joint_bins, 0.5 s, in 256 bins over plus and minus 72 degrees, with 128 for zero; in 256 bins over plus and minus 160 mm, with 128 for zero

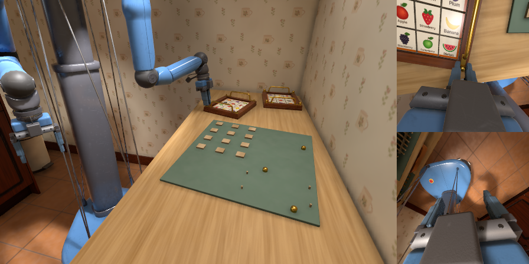R joints -4 -47 136 0 -90 4, 159 -210 855, 0 0 -100, 0 -100 0, 94. L joints 94 -6 109 12 -101 -75, 101 547 850, 20 6 -98, 29 -96 0, 14. Torso joints 730. Base. Camera 945 -206 1233, -69 57 -44, 63 77 0

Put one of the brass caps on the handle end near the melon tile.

128 128 128 128 128 128 255 127 128 128 127 128 128 74 128 128 128 128
